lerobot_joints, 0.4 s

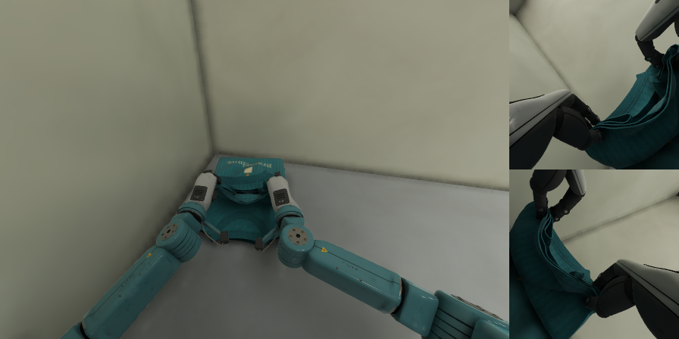R joints 46 20 -65 95 -45 -60 67, 625 -72 131, 80 -16 -57, 59 27 76, 1, tips 19 40 123, 21 58 126, 6 55 125. L joints 28 17 -35 99 -40 -33 62, 632 114 134, 79 -10 -60, -60 8 -80, 2, tips 13 -36 124, 21 -52 126, 1 -53 126. Torso joints 291. Base. Head 0 38. Camera 161 0 559, 79 0 -62, 0 -100 0
{"right_j1.pos": 45.9, "right_j2.pos": 20.1, "right_j3.pos": -65.1, "right_j4.pos": 95.2, "right_j5.pos": -45.1, "right_j6.pos": -60.4, "right_j7.pos": 66.6, "right_grip.pos": 1, "right_thumb_x.pos": 19.0, "right_thumb_y.pos": 40.5, "right_thumb_z.pos": 123.3, "right_index_x.pos": 21.0, "right_index_y.pos": 57.9, "right_index_z.pos": 126.0, "right_middle_x.pos": 5.7, "right_middle_y.pos": 54.7, "right_middle_z.pos": 125.3, "left_j1.pos": 27.8, "left_j2.pos": 17.4, "left_j3.pos": -35.0, "left_j4.pos": 99.1, "left_j5.pos": -39.7, "left_j6.pos": -33.3, "left_j7.pos": 61.8, "left_grip.pos": 2, "left_thumb_x.pos": 13.1, "left_thumb_y.pos": -35.9, "left_thumb_z.pos": 124.3, "left_index_x.pos": 21.0, "left_index_y.pos": -52.3, "left_index_z.pos": 125.9, "left_middle_x.pos": 0.7, "left_middle_y.pos": -53.5, "left_middle_z.pos": 125.9, "t1.pos": 291.2, "forward.pos": 0.0, "left.pos": 0.0, "turn_left.pos": 0.0, "pan.pos": 0.0, "tilt.pos": 38.0}

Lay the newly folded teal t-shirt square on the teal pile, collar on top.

{"right_j1.pos": 45.8, "right_j2.pos": 20.5, "right_j3.pos": -66.9, "right_j4.pos": 95.5, "right_j5.pos": -46.0, "right_j6.pos": -61.6, "right_j7.pos": 68.1, "right_grip.pos": 0, "right_thumb_x.pos": 19.3, "right_thumb_y.pos": 70.8, "right_thumb_z.pos": 107.2, "right_index_x.pos": 19.3, "right_index_y.pos": 32.2, "right_index_z.pos": 113.5, "right_middle_x.pos": 5.2, "right_middle_y.pos": 42.8, "right_middle_z.pos": 119.0, "left_j1.pos": 26.0, "left_j2.pos": 17.1, "left_j3.pos": -34.5, "left_j4.pos": 99.6, "left_j5.pos": -41.6, "left_j6.pos": -32.5, "left_j7.pos": 62.6, "left_grip.pos": 0, "left_thumb_x.pos": 19.6, "left_thumb_y.pos": -73.1, "left_thumb_z.pos": 105.6, "left_index_x.pos": 18.7, "left_index_y.pos": -28.1, "left_index_z.pos": 113.5, "left_middle_x.pos": 4.7, "left_middle_y.pos": -40.4, "left_middle_z.pos": 118.9, "t1.pos": 291.5, "forward.pos": -0.1, "left.pos": -0.1, "turn_left.pos": 0.0, "pan.pos": 0.0, "tilt.pos": 38.0}
